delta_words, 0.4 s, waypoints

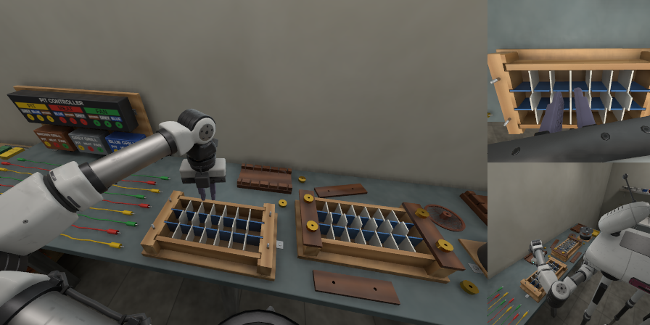R -104 415 362, -1 100 0, 100 1 5, 18. Base. Camera 1410, 0 63 78, 100 0 0

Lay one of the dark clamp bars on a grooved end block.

R right 166 down 4 away 7 ccw 28 B500500500
